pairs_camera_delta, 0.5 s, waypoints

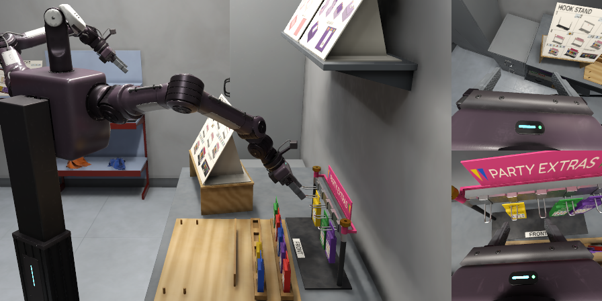R 248 133 1483, 65 71 25, 0 33 -94, 74. L -463 -378 2021, 68 62 39, 23 33 -92, 110. Base. Camera 827, 0 -94 -33

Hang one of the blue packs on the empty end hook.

R: position x=-112 y=+72 z=-130 rotation rx=+0.2 ry=+0.7 rz=+0.7 | L: position x=-1 y=+0 z=+0 rotation rx=+0.0 ry=+0.0 rz=-0.1 | base forward=+0 left=+0 turn_left=+0.0
